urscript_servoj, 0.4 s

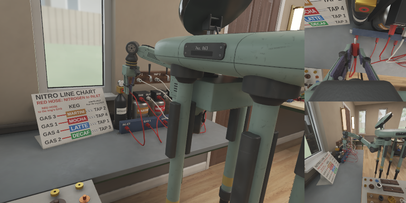R joints 49 110 -68 98 108 -102 48, 716 38 1033, 14 2 -99, 12 -99 0, 19. Torso joints 600. Base. Camera -334 501 1271, 83 -50 -25, -50 -86 5
servoj([0.8590, 1.9240, -1.1892, 1.7110, 1.8859, -1.7807, 0.8416])
rq_move(214)
set_torso([0.600])
set_base([0.000, 0.000, 0.0000])

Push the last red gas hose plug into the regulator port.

servoj([0.7886, 1.9151, -1.2594, 1.5720, 1.8248, -1.7744, 0.8708])
rq_move(255)
